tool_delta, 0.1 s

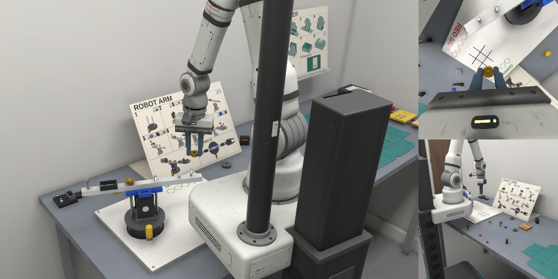R -31 626 1148, 0 100 0, -99 0 13, 24. Base. Camera 827, 1 45 89, 100 -2 0

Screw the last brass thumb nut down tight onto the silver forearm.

R530519489500500465476 B500500500
